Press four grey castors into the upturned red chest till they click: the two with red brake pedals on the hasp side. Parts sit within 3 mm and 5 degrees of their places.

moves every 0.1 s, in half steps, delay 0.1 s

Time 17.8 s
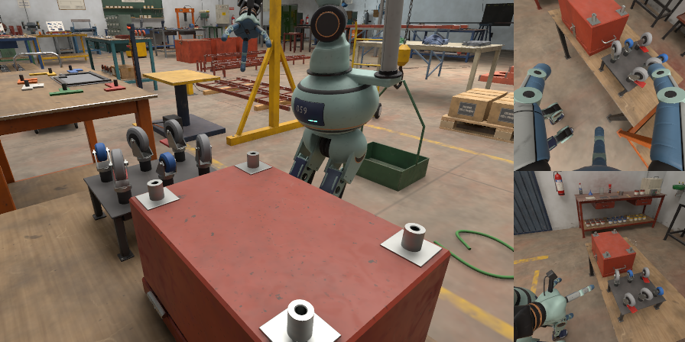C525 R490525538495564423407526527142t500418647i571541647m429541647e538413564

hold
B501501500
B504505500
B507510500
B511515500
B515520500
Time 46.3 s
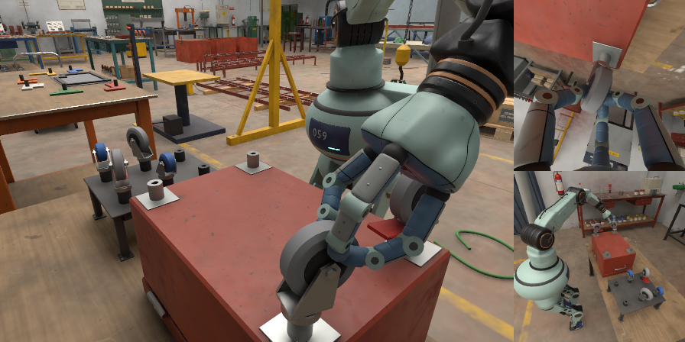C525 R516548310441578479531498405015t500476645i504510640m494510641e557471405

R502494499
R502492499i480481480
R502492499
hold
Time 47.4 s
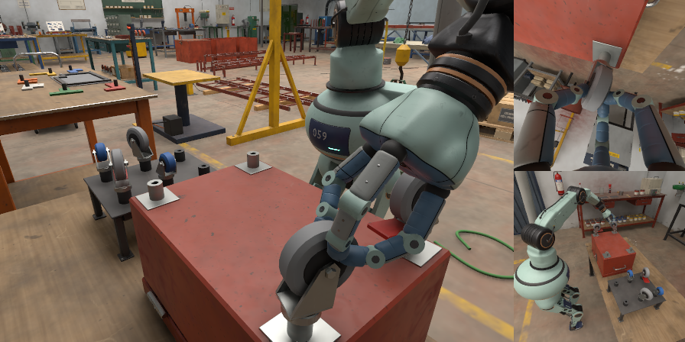C525 R516547310442578479531497405017t500475646i506510641m494511641e557470405

Rt500486500i518507503m482507503
R500502500t500486501i521507505m476509505
Rt500493501i519506504m481506504
Rt500501500i511503502m489502502
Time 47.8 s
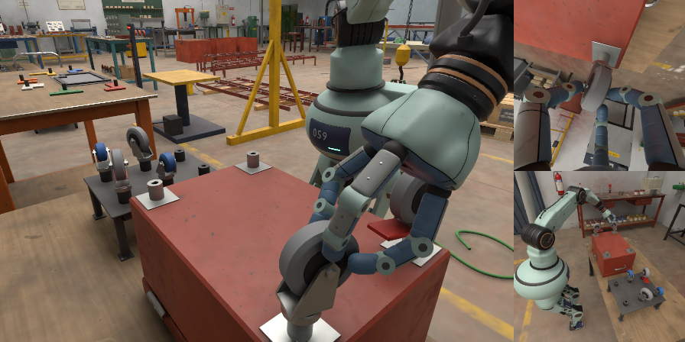C525 R516548310442578479531497405043t500462646i520516644m479516644e557470405

Rt500503500i506501501
hold
R505488502
R516464505i501500500
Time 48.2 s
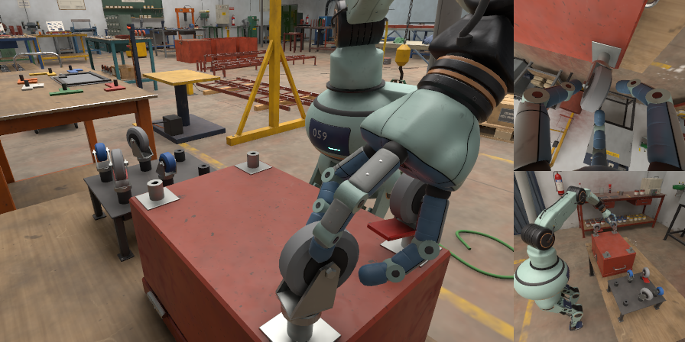C525 R516548310442578479531497405056t500463646i531518646m469518646e557470405

R513448525500502500500
R496450552500508500500
R474464571500512500500
R456482583503514501500
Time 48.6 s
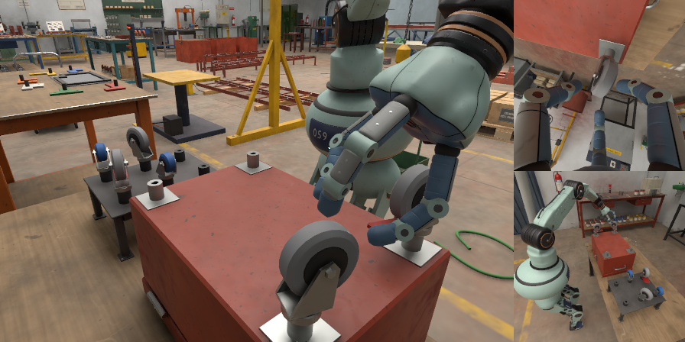C525 R518538316441578480529497404057t500463646i532518646m469518646e558459410

R446496590503514501500
R441504593503516501500
R442506590502516499500
R441508589502516499500
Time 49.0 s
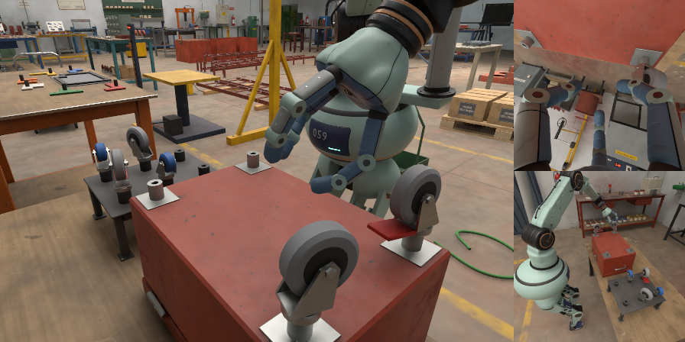C525 R507537335439578486519497402057t500463646i532518646m469518646e552446420

R443510588501516502500
R441512589501516502500
R441512589503516501500
R441512589503516501500
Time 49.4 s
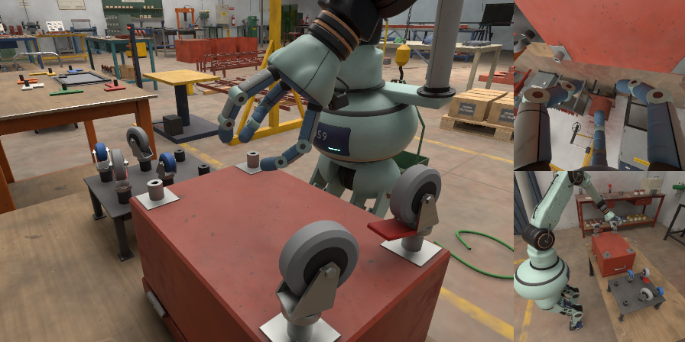C525 R494539355437578493507497400057t500463646i532518646m469518646e546438428

R441514589503516501500
R440514587502514499500
R441516589500516500500
R442514586501516502500
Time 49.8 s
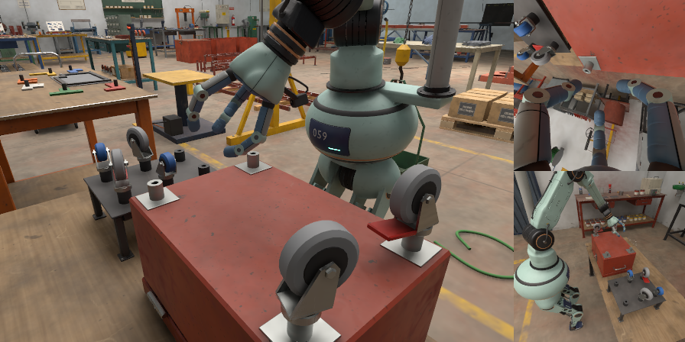C525 R481542375437578501496499400057t500463646i532518646m469518646e540434435

R440516587503516501500
R440516587501514502500
R440518587501514502500
R441518589501516502500
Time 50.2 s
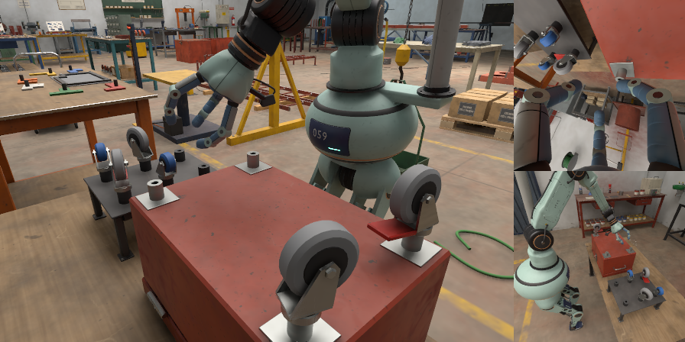C525 R468545394437577509485499401057t500463646i532518646m469518646e534432441

R441518589503516501500
R440520587503514501500
R441522589501514502500
R441520589501516502500
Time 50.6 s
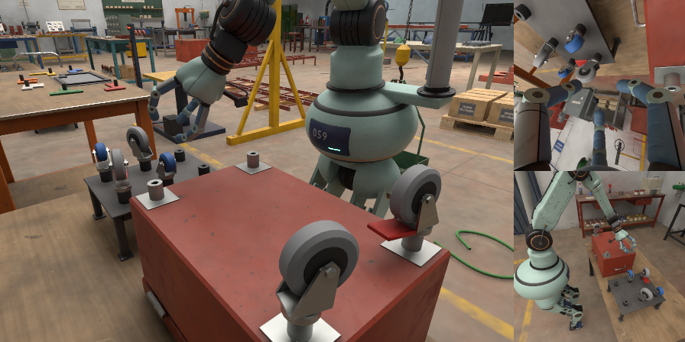C525 R455549414438577516474500403057t500463646i532518646m469518646e527433446

R443520588500516500500
R443522585500514500500
R443522588501514502500
R443524588501516502500
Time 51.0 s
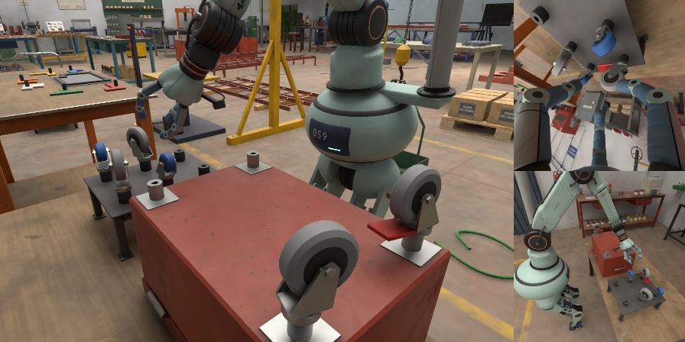C525 R442554434440577523463499407057t500463646i532518646m469518646e518435451

R443524588501516502500
R442526586503514501500
R446524581501514502500
R455522569501512502500
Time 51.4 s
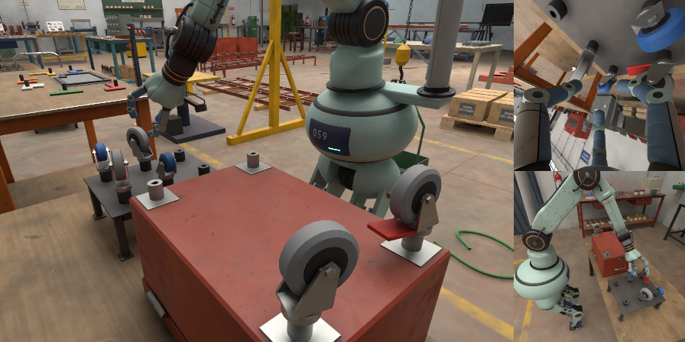C525 R429560453443576530453500412057t500463646i532518646m469518646e508440457

R470516550501508502500
R486506521
hold
hold
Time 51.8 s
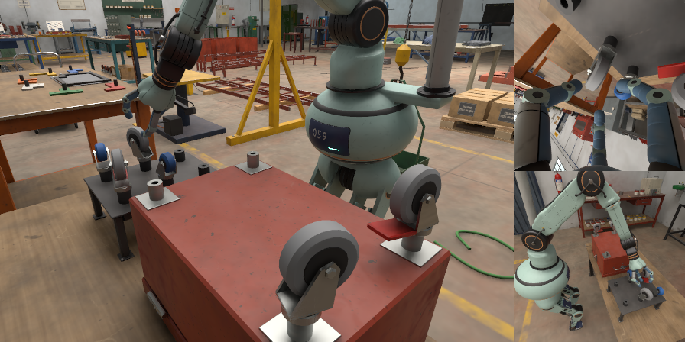C525 R422563464445576534447500415057t500463646i532518646m469518646e502443461

hold
R485526510
R472552520500498500500t500505500i495497500m504497500
R467554520t500511500i490494500m510494500
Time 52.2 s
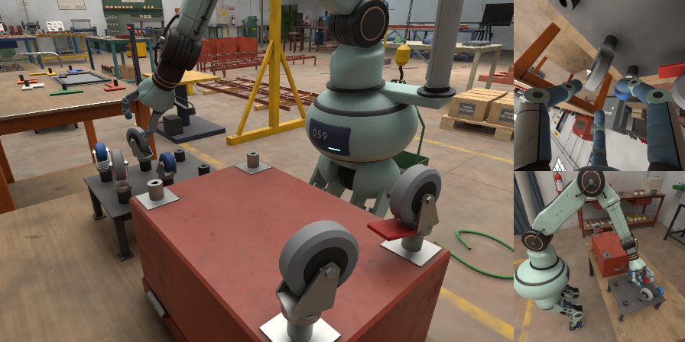C525 R421565465444576534448500415057t500463646i532518646m469518646e501445461

R473538517t500511500i490494500
R487520509t500512500i490494500m510494500
R496506502t500506500i491495500m509495500
Rt500508496i490494495m510494495
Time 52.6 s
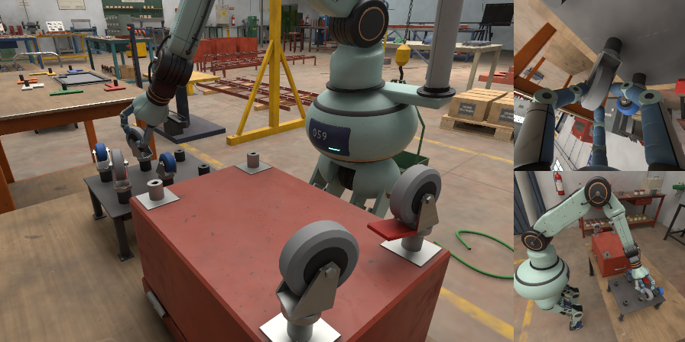C525 R416574469444576534448500415034t500475647i522512647m478513646e495452461

Rt500520489i477486484m523486484
Rt500531481i468479472m532480473
Rt500532481i473480477m527480477
Rt500534479i481480483m517479485
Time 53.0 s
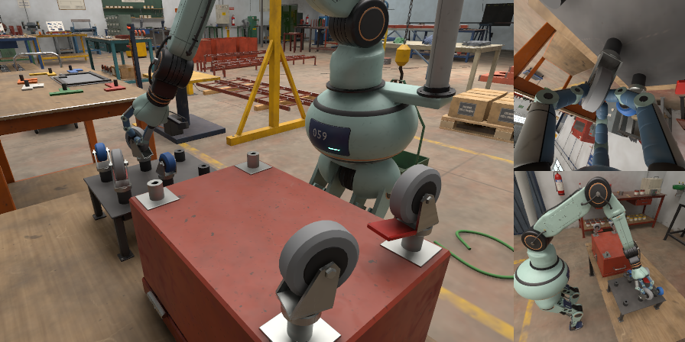C525 R416574469444576534448500414016t500476646i507510641m493511640e495453461

Ri483479484m514478487
R499496498t500533481i483478484m513478487
Rm513477486
Rt500533480i484477483m512477485
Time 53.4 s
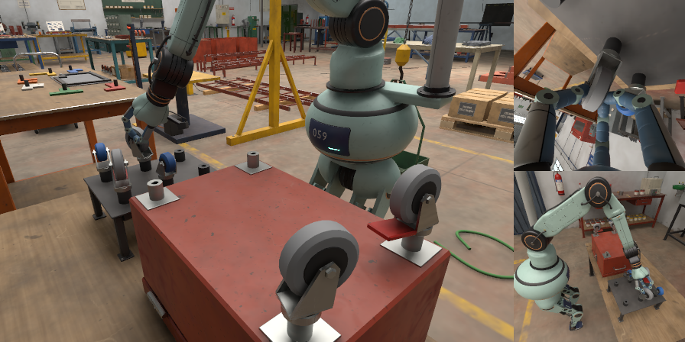C525 R416574469444576534448500414015t500477646i507510641m495510640e495453461

hold
Ri485477483m511476485
Ri486477483m510476486
R502490499
R502478499t500534479i487476484m509475487
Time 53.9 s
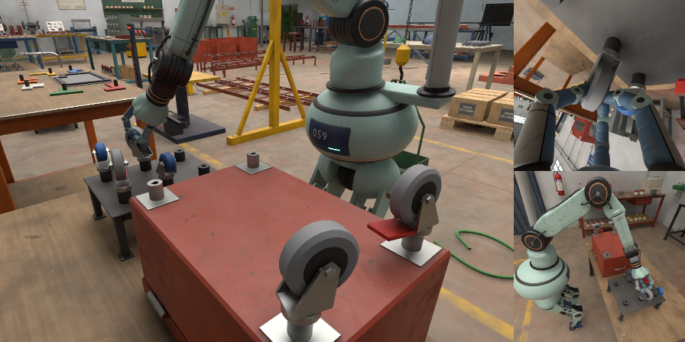C525 R416574469444576534448500414015t500476646i506509641m495510641e495453461

R502460499
R500442500i489476485m507475488
R508434485500498500500
R520430457500494500500t500535478i490475486m505474488
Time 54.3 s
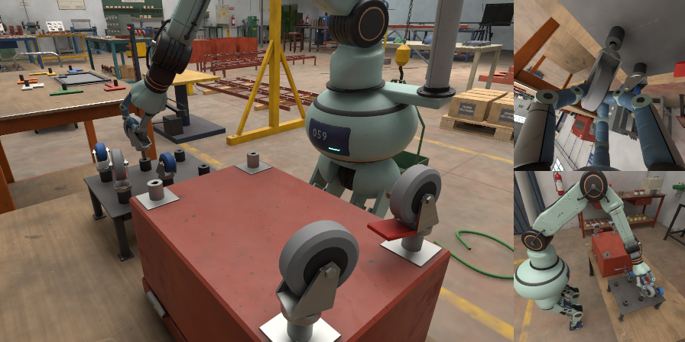C525 R416564468444576533448500414014t500476646i507509641m495510641e498447463

R534434432500490500500
R540446417500490500500i491475487m504474489
R542456409502490499500
R542464405502488499500i493474487m503474490
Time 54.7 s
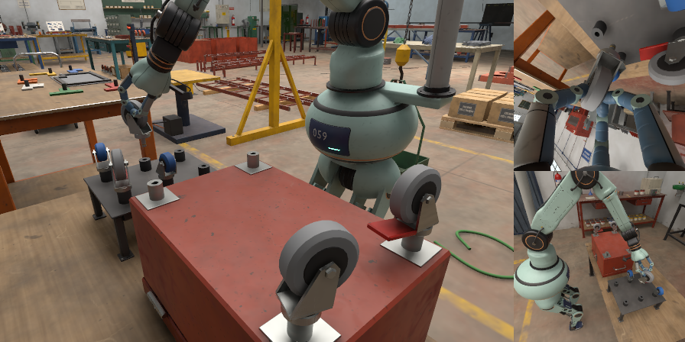C525 R423551452442576529455499411014t500475646i506509642m494509641e509438460

R542466405501488502500
R542468405499490503500
R544470404500490500500
R544472404500488500500
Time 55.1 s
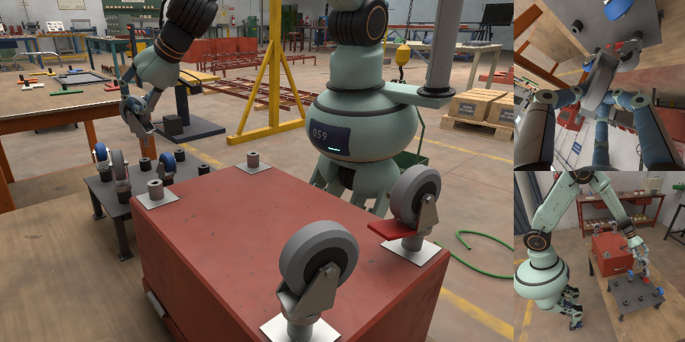C525 R432544431439575524462499407014t500475646i506508642m494509641e517434454

R544472404500488500500t500536477
R544476404500490500500
R545478401498488501500
R544480404498488501500
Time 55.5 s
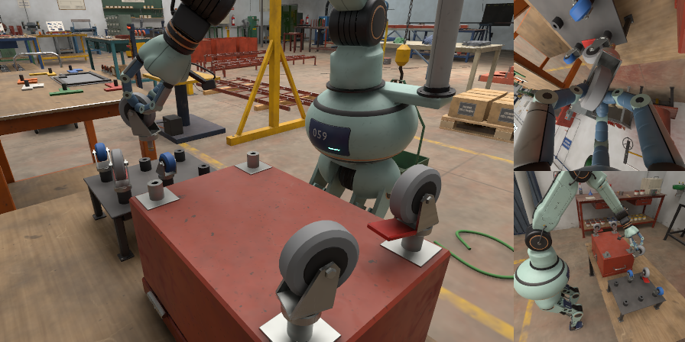C525 R442538410437575519470499405014t500475646i506508642m494509641e524434447

R545480403500488500500
R544484404500490500500
R540490410500490500500t500537476m503475490
R532498428500490500500
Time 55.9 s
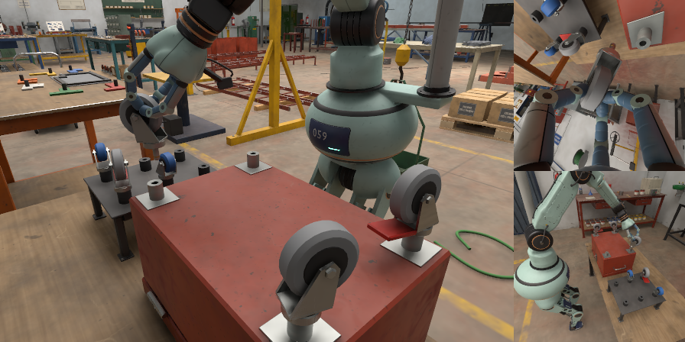C525 R451535388435575514478499402014t500475646i506508642m494508641e529436440

R522502452
R509500479
hold
R499498503498498501500i494475487m502475490
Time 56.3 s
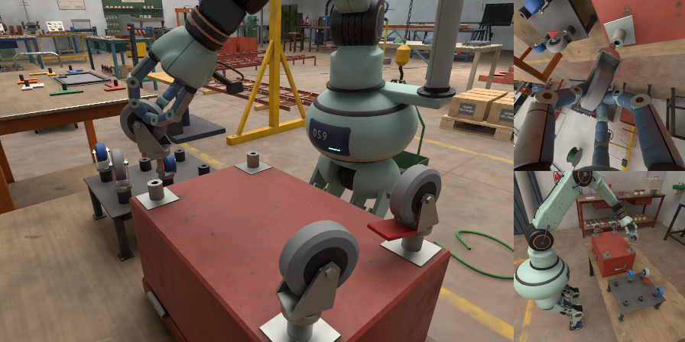C525 R455535379435575512481499402014t500475646i506508642m494509641e531439435

hold
hold
R494506494499502503500
R487514489500502504500
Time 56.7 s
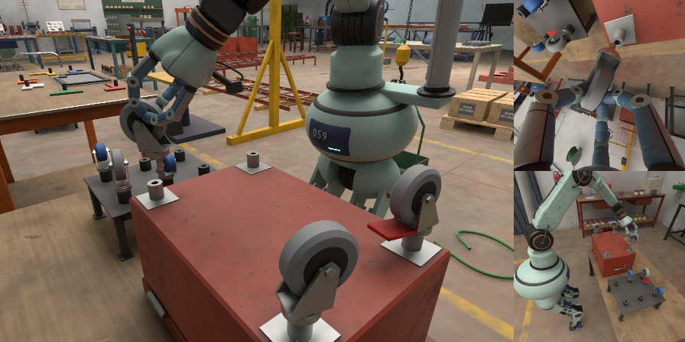C525 R455535379434575511482498402014t500475646i506508642m494509641e531439435

R490518490500502504500
R495516496
R500512500499500503500
R501510502
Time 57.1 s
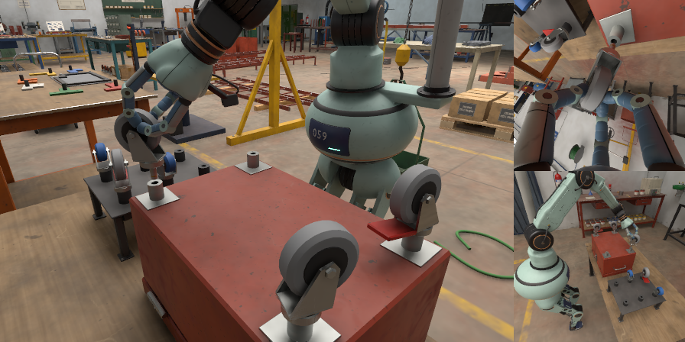C525 R453539378433573511481498402014t500475646i506508642m494509641e529442432

R502510499
R500510500
R500510500
R501512502
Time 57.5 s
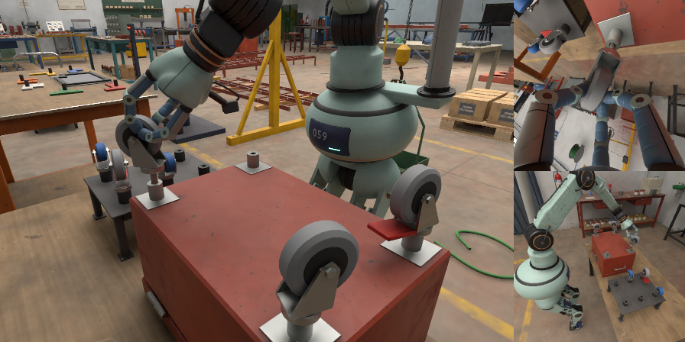C525 R453541378432573511481497402014t500475646i506508642m494509641e529443432

hold
R500500500
hold
Rt500537475i494475488m502475491
hold
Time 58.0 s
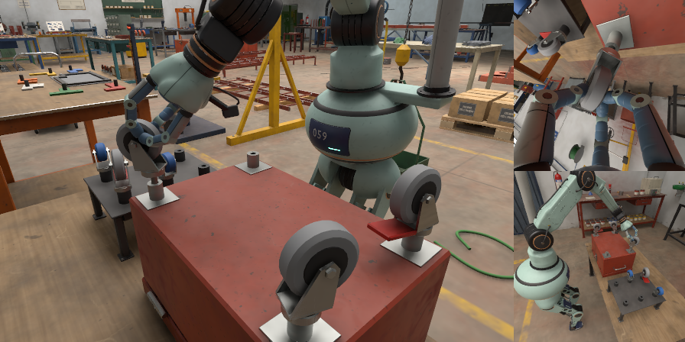C525 R453543378432573511481497402014t500475646i506508642m494509641e528444431

hold
hold
R501500502
hold
hold
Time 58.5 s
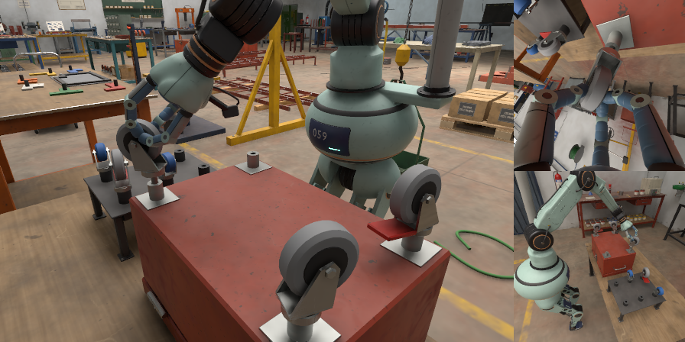C525 R453543378432573511481497402014t500475646i506508642m494509641e528444431

hold
R503508501
R503516501501502502500
R500518500
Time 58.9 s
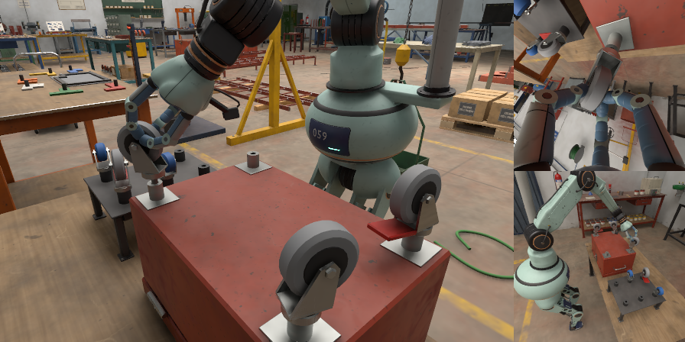C525 R453545378432573511481497402014t500475646i506508642m494509642e528444431

R500516500
R501516502
R501516502
R501520502
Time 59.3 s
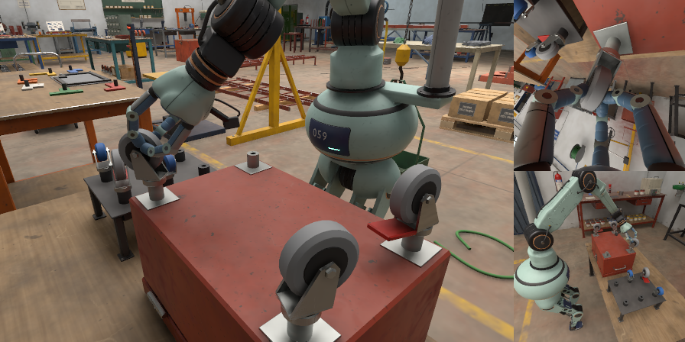C525 R453547378432572512480497402014t500475645i506508642m494509642e528446429

R501524502
R501524502t500534482i478483478m523482478
hold
hold
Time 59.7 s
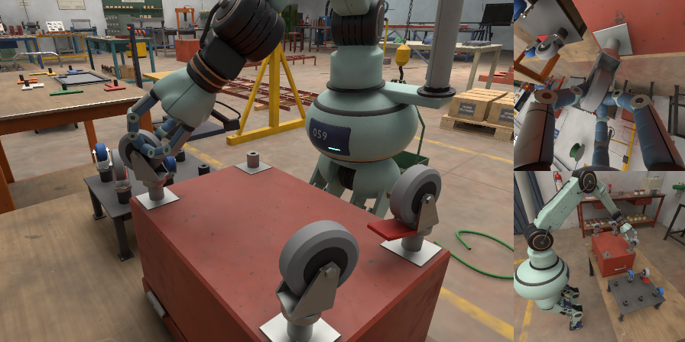C525 R453548378431572512481497402014t500476645i504509641m493510641e527447429

hold
R500522500
R500526500
hold
Rt500532482
Ri481481480
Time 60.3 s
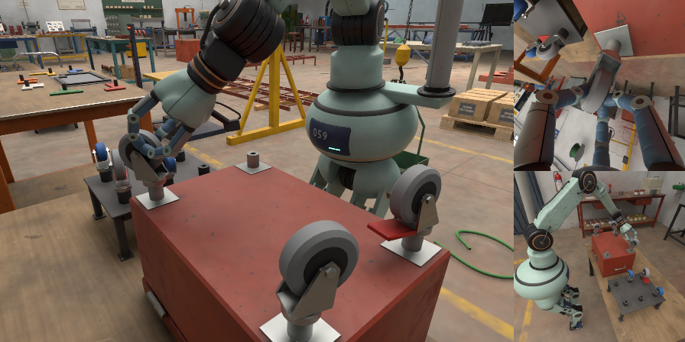C525 R453548378431571512481498402015t500477645i504510640m493510641e527447428

hold
R500522500
R500510500
R500498500
R500494500
R502492499
Ri479480479
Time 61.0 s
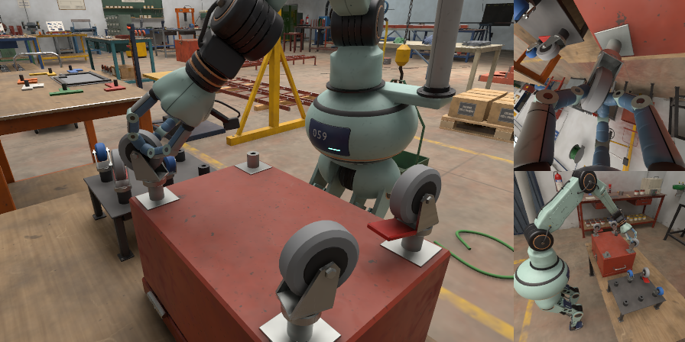C525 R453548378432572512480498402015t500477645i505510641m494511641e528447429

hold
R502494499m521480479
hold
R502496499t500525487i483486485m517486485
R502498499t500509497i494494496m506494496
R502500499t500499500i501500500m499500500
R502502499t500497500i502502500m497501500
Rt500496499i504502500m496502500
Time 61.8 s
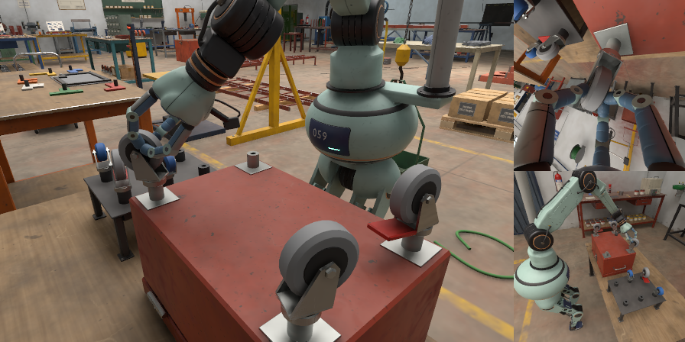C525 R453548378432572512480497402018t500474646i507511642m494511642e528447429

Rt500486500i518507503m482507503
Rt500485500i520507504m479507504
Rt500492501i518505504m481505504
Rt500501500i511503502m489502502
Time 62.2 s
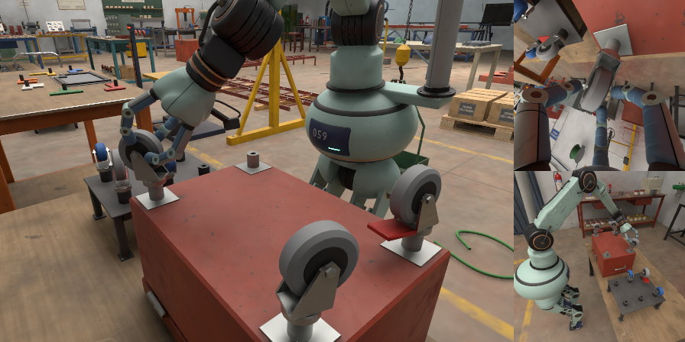C525 R453548378432572512480497402048t500460646i523517645m477517645e528447429

Ri506501501m494501501
Rt500502501i504501501
R506490499
R517470498
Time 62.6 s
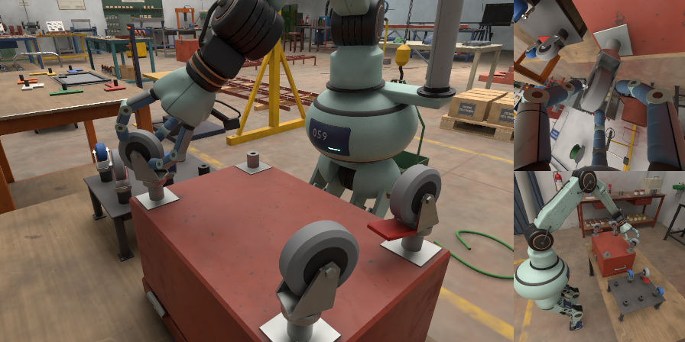C525 R453548378432572512480498402057t500463647i531519646m469519646e528447429

R521444500500504500500
R518424504499514498500
R500422516499524498500
R471438538501532497500
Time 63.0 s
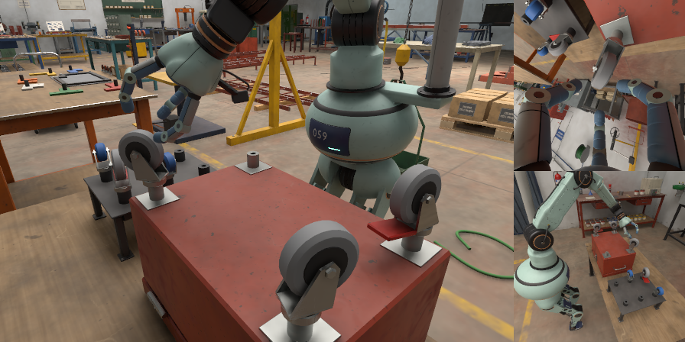C525 R457534379433572516473497404057t500463647i532519647m469519646e531441432

R446464556501534497500
R433490565501536497500
R429514567501536497500
R431530562500534500500
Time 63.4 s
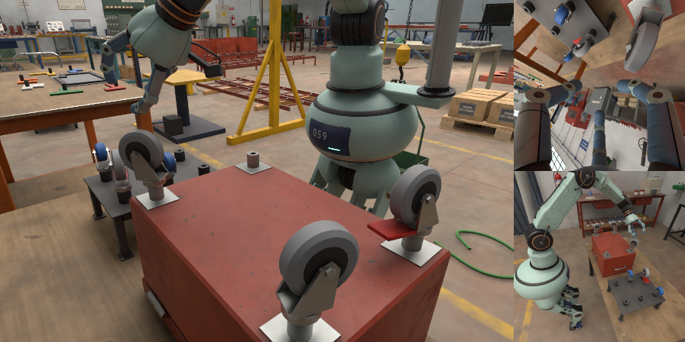C525 R445528392441574533449498414057t500463647i532519647m468519646e527441435

R434542558500534500500
R437550556502534499500
R440560553501534497500
R444568548499534498500
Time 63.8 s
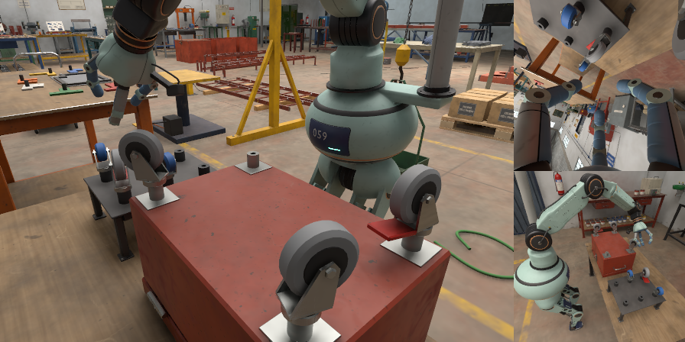C525 R431538405453574547428499430057t500463647i532519647m468519646e515452434

R452576542500534500500
R460582535500532500500
R469580528500530500500
R480570518500526500500
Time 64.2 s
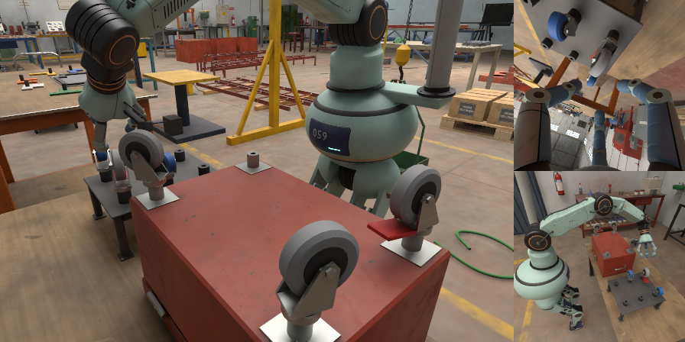C525 R422555414467575557413500451057t500463647i532519647m468519646e502471432

R490550510500516500500
R496522505500506500500
hold
hold
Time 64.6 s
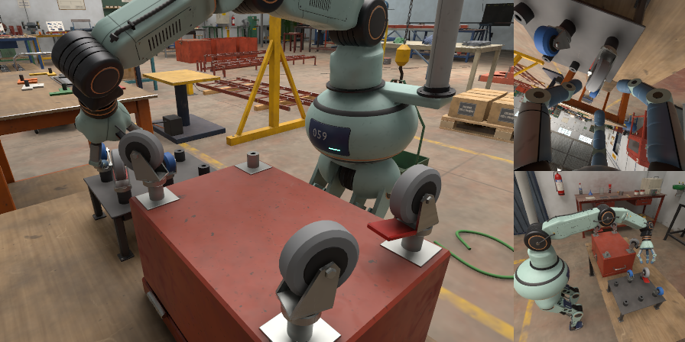C525 R420564417474575561408500461057t500463647i532519647m468519646e498486432

hold
R491524516
R481548533500498500500t500507499i495497500m505497500
R481550537t500513499i490494500m510494500
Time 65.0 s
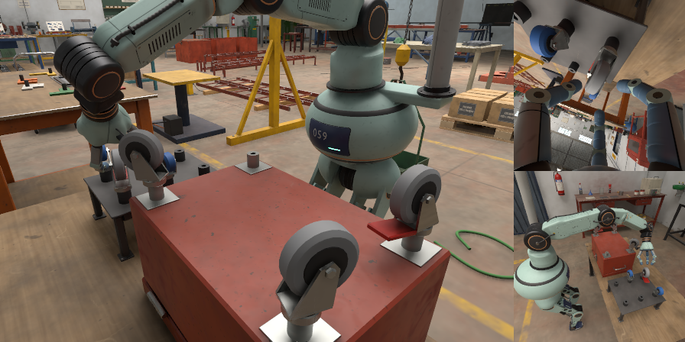C525 R418567419474575561408500460057t500463647i532519647m469519646e497486432

R486536528t500513500i490494500m510494500
R493520517t500512500i490494500m510494500
Rt500501500i495497500m505497500
R500500500t500511494i485491492m515491492
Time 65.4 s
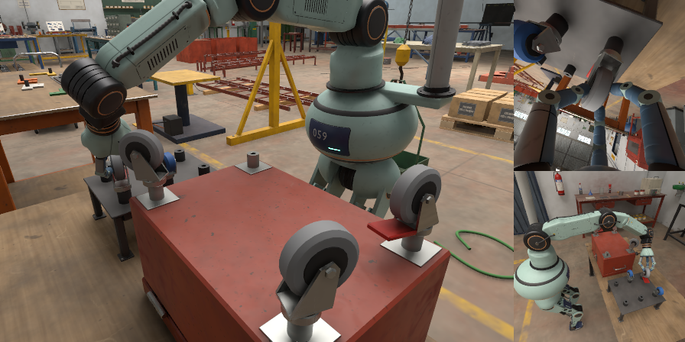C525 R416574424473575560409500460033t500476647i521513647m478513647e494489434

Rt500524487i472483481m528482481
Rt500533480i466479472m533479472
Rt500533480i476481480m524479479
Rt500536478i483479484m516479485
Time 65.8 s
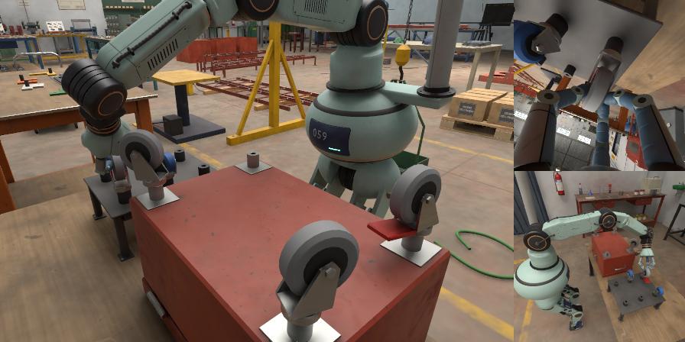C525 R416574424473575560409500460015t500477646i506510640m495511640e494489435

Rt500535479m515478485
Rt500533480i484478484m514477485
R499498498
Rt500534479i485477483m513476484
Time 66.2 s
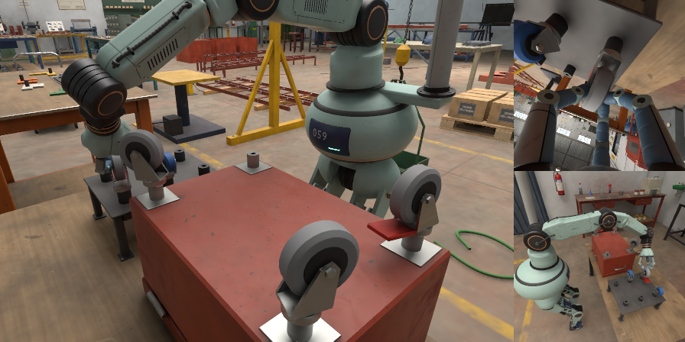C525 R416574424473575560409500460015t500477646i506510641m495511641e494489435

Ri486476484m512475485
hold
Ri487476485m511475486
R500490500
R500478500t500535478i488476485m509474486
R500460500i489475485
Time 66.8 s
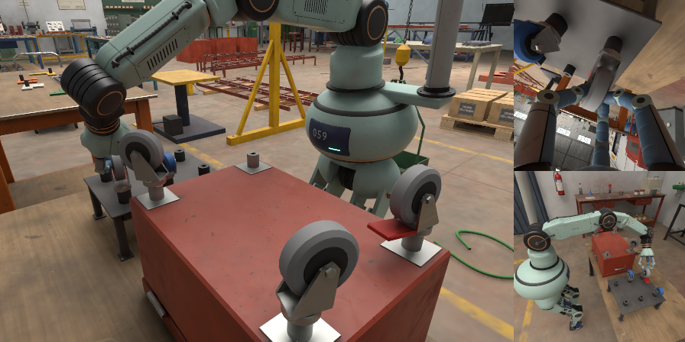C525 R416573424473575560409500460015t500476646i506510641m495510641e494489435

R502444499i490475486m508473487
R516434496500494500500
R542428493500484500500i491475487m506473487
R568428491503476501500
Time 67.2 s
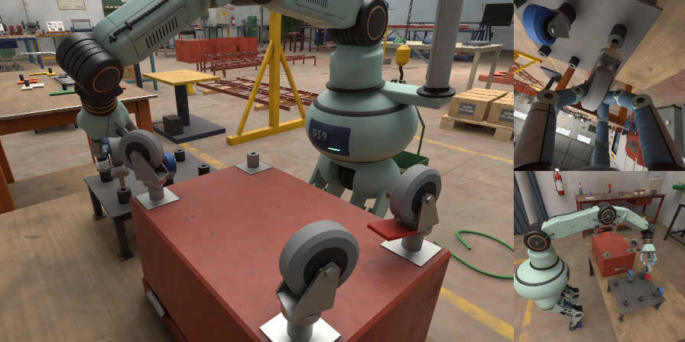C525 R417563424472575560409500458015t500476646i506509642m495510641e496479435

R586440488503474501500t500536477i493474487m505473487
R595452487503474501500
R602456486503472501500
R603462485503472501500
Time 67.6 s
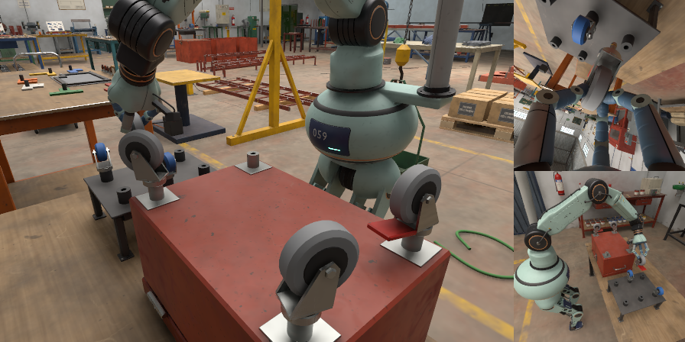C525 R434550421460574554420499441014t500476646i506509642m494509641e510453437

R603464485502474499500i494474487m504474488
R603466485502474499500
R603468485503474501500
R603472485503474501500
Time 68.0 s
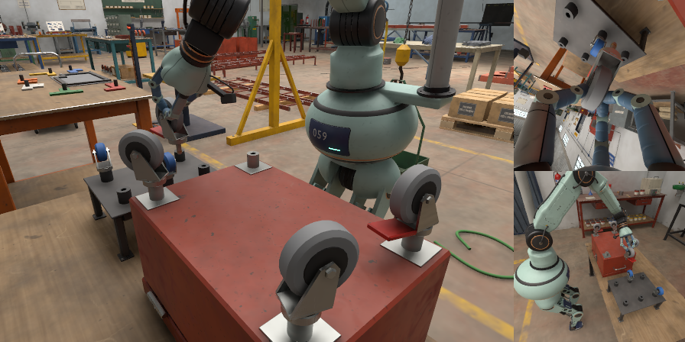C525 R456542417448573544434499425014t500476646i506509642m494509641e526436441

R601476485503474501500
R602478484503474501500
R603482485502472499500t500537476i494474488
R595488487502474499500
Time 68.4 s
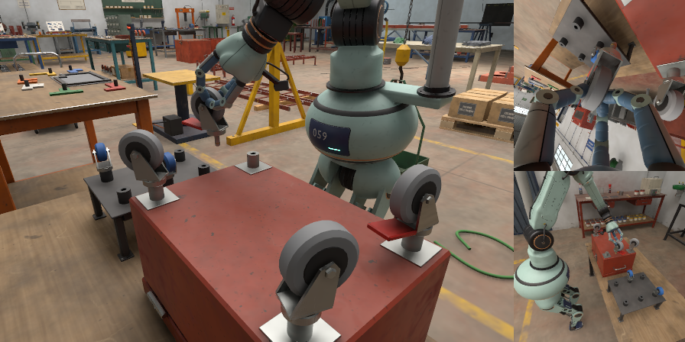C525 R479536414439572533452499412014t500475646i507509642m494509641e540427446

R578494490503480501500
R550500491503488501500
R520502494500496500500
hold
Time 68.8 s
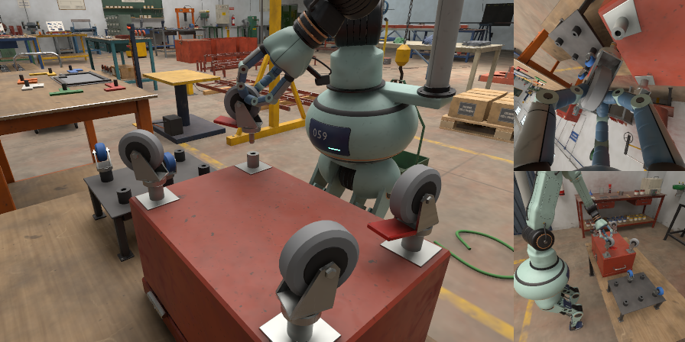C525 R495535411434571524466500406014t500476646i506509642m494509641e548422449

R500498500
Rt500538475m504474489
hold
hold
